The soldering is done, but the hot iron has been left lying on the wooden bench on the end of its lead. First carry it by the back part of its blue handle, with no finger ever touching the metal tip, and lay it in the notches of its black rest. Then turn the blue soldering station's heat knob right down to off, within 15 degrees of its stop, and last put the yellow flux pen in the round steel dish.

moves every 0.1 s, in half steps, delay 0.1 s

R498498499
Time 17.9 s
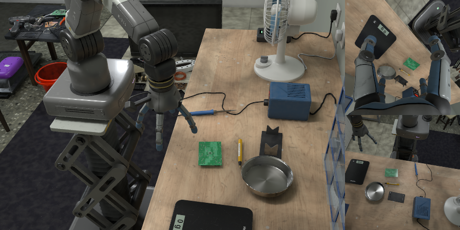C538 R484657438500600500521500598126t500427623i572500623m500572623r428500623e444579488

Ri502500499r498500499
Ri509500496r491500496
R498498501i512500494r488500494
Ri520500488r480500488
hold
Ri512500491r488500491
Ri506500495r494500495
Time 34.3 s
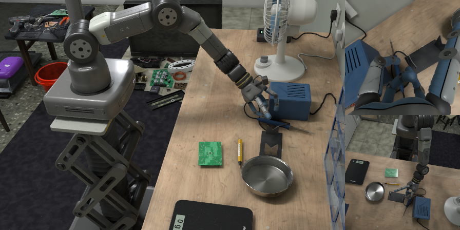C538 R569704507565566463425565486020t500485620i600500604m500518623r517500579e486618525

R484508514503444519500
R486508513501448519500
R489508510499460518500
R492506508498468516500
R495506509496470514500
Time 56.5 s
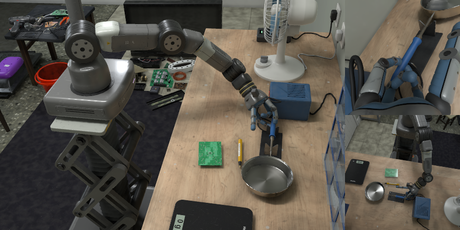C538 R571714503551553433448582525011t500489622i600500604m500513625r517500579e487643531

hold
Rt500495499m500507500
Rt500489501m500506500
Rt500489501m500506500
Rt500489500m500506499
R496496499t500493499m500506499
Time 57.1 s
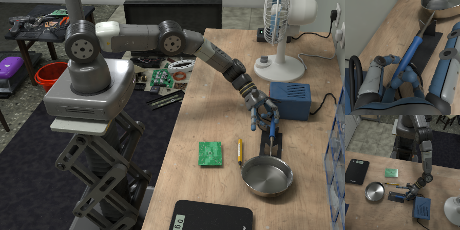C538 R571714503551553433448582525024t500481622i600500604m500518625r517500579e487644531

Rt500499498m500506499
Rm500504499
Rt500499501
Rt500499502
hold
Rt500500501
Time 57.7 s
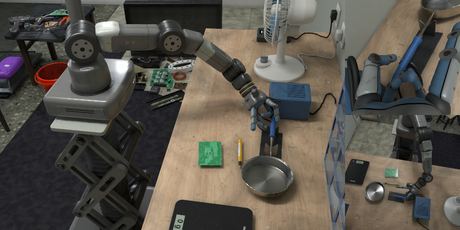C538 R571714503551553433448582525036t500475623i600500604m500524623r517500579e487643531

hold
R496496499
R489490501499500502500
R478482505497498503500
R462472511492494506500
R448466517487486509500
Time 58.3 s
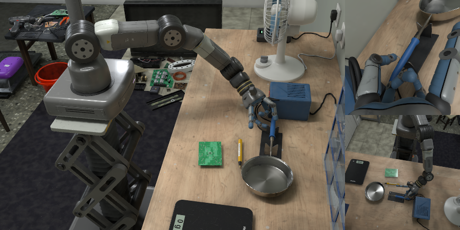C538 R566711504551553432445581521036t500475623i600500604m500525623r517500579e487635533

R440464521481476516500
R438466523476468520500
R443472520473466522500
R452478518476466520500
R465484515481472518500
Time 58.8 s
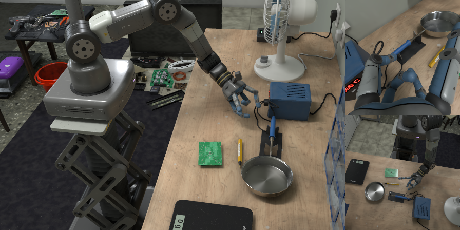C538 R552704510560549437432572490036t500475623i600500604m500525623r517500579e484619536

R475490510484480512500
R486494505492490506500
hold
R499498498500500500500
hold
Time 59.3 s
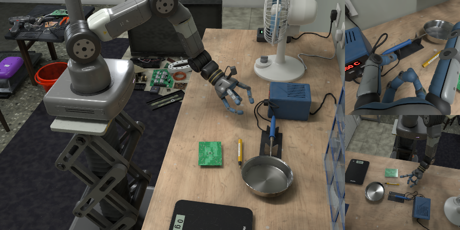C538 R548702512564548440428565475036t500475623i600500604m500525623r517500579e482614538

R498498501500498500500
R500498515496484499500
R503498528492466498500
R506500541491452495500
R511504551493444494500
